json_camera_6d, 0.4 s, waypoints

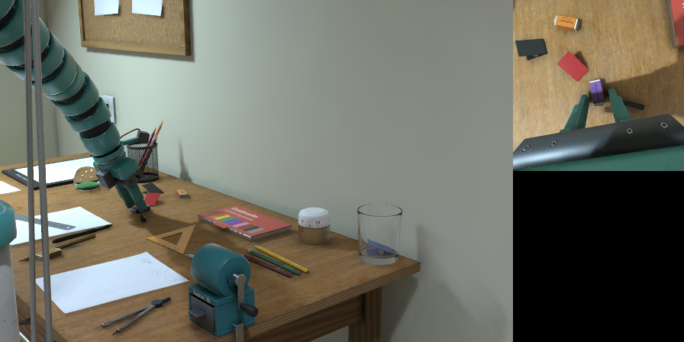R -274 74 1529, 32 81 50, 70 16 -70, 37. Camera 454, -2 -97 -24
{"arm": {"position": [-0.274, 0.074, 1.529], "rotation": [0.644, -0.570, 0.511, 0.697, 0.160, -0.699], "gripper": 0.037}}

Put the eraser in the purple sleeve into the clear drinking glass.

{"arm": {"position": [-0.273, 0.079, 1.531], "rotation": [0.648, -0.568, 0.507, 0.692, 0.162, -0.704], "gripper": 0.033}}
